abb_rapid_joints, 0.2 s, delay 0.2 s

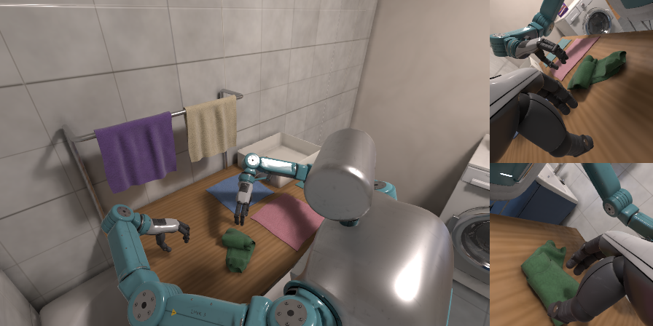R joints 82 30 -60 83 115 -84 -65, 504 -66 90, -9 23 -97, -39 89 24, 56, tips 15 11 124, 21 82 125, 4 83 126. L joints 87 28 -52 53 109 -101 -82, 588 183 97, -6 -19 -98, 31 93 -20, 46, tips 15 -16 124, 21 -77 125, 4 -77 125. Torso joints 185. Base. Camera 30 456 762, 57 -64 -51, -75 -66 -1
T_ROB_R: MoveAbsJ [81.9,29.9,-59.9,82.9,114.9,-83.6,-65.1], vmax, fine, tool0;
T_ROB_R: g_MoveTo 56.4;
T_ROB_R: Set_thumb [14.7,11.1,124.4];
T_ROB_R: Set_index [21.4,82.5,125.3];
T_ROB_R: Set_middle [4.1,82.7,125.7];
T_ROB_L: MoveAbsJ [87.1,28.1,-51.8,52.6,109.0,-100.7,-81.7], vmax, fine, tool0;
T_ROB_L: g_MoveTo 45.9;
T_ROB_L: Set_thumb [15.3,-16.3,124.4];
T_ROB_L: Set_index [20.9,-77.1,125.4];
T_ROB_L: Set_middle [3.9,-77.2,125.3];
Set_torso [185.2];
Set_base [0.0,0.0,0.0];

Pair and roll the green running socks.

T_ROB_R: MoveAbsJ [79.7,32.0,-60.8,87.6,114.3,-77.8,-61.8], vmax, fine, tool0;
T_ROB_R: g_MoveTo 54.5;
T_ROB_R: Set_thumb [14.9,11.4,124.4];
T_ROB_R: Set_index [21.4,82.1,125.3];
T_ROB_R: Set_middle [4.2,82.1,125.6];
T_ROB_L: MoveAbsJ [87.1,28.2,-51.8,52.7,109.0,-100.7,-81.7], vmax, fine, tool0;
T_ROB_L: g_MoveTo 46.6;
T_ROB_L: Set_thumb [15.0,-16.1,124.8];
T_ROB_L: Set_index [20.7,-77.9,125.4];
T_ROB_L: Set_middle [3.9,-77.3,125.3];
